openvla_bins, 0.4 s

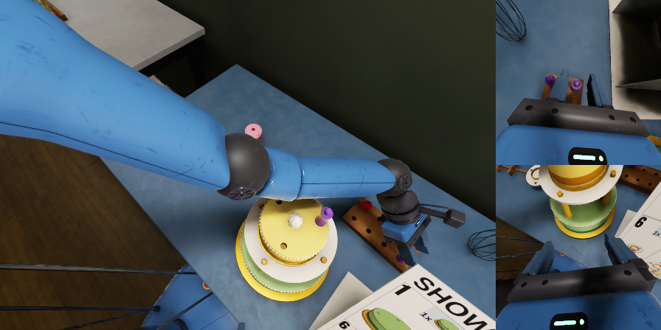R 40 294 395, 11 -24 97, 99 11 -9, 94. L 389 206 544, 48 82 32, -75 57 -33, 37. Base. Camera 669, -2 -51 -86

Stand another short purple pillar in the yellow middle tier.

128 128 128 128 128 128 255 128 136 142 128 128 128 0 128 128 128
